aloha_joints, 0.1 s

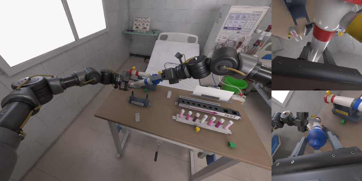R joints 94 34 -85 101 -41 2 -56, 617 -37 245, 34 74 -58, 67 -62 -41, 65. L joints 79 35 -89 81 -19 25 37, 665 60 164, 23 -92 -33, 85 2 53, 37. Torso joints 755. Base. Camera 134 11 579, 74 10 -66, 13 -99 0
[1.379, 0.608, -1.557, 1.421, -0.331, 0.434, 0.637, 0.34, 1.634, 0.601, -1.490, 1.761, -0.719, 0.031, -0.975, 0.59, 0.755, 0.000, 0.000, 0.000]

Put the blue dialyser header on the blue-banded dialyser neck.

[1.412, 0.585, -1.573, 1.369, -0.387, 0.511, 0.655, 0.01, 1.678, 0.604, -1.561, 1.772, -0.667, 0.036, -1.407, 0.59, 0.755, 0.000, 0.000, 0.000]
